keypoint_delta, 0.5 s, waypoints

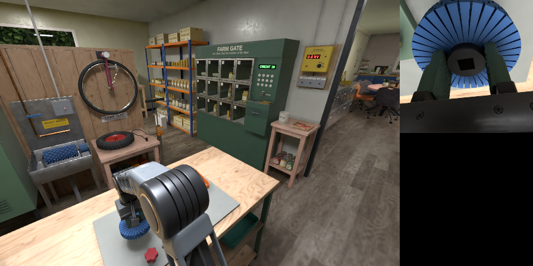R -249 558 447, 0 100 0, -78 0 -63, 41. Base. Camera 691, 0 40 91, 100 0 0

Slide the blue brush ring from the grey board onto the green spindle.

R562370538492500493509500506 B500500500
